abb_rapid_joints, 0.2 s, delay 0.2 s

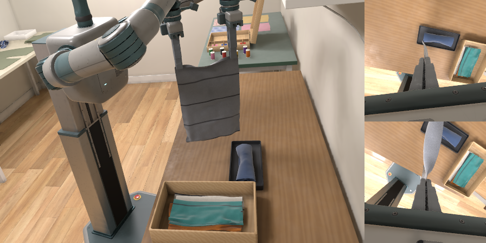R joints 108 19 -77 113 113 -100 63, 452 -18 448, 0 0 -100, 57 -82 0, 2. L joints 114 24 -94 88 111 -96 99, 621 100 448, 1 -1 -100, 57 -82 1, 3. Torso joints 783. Base. Camera 999 -1072 895, -41 76 -50, 91 40 -13
T_ROB_R: MoveAbsJ [108.3,19.2,-76.9,112.9,113.4,-100.0,63.0], vmax, fine, tool0;
T_ROB_R: g_MoveTo 2.4;
T_ROB_L: MoveAbsJ [113.7,24.1,-94.1,87.6,111.0,-96.0,98.6], vmax, fine, tool0;
T_ROB_L: g_MoveTo 2.5;
Set_torso [783.5];
Set_base [0.0,0.0,0.0];

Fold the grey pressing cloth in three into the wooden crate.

T_ROB_R: MoveAbsJ [108.2,19.6,-76.8,112.9,113.4,-100.0,62.6], vmax, fine, tool0;
T_ROB_R: g_MoveTo 0.0;
T_ROB_L: MoveAbsJ [113.6,23.7,-94.2,87.1,111.0,-96.1,98.6], vmax, fine, tool0;
T_ROB_L: g_MoveTo 0.0;
Set_base [33.3,-25.8,-8.3];
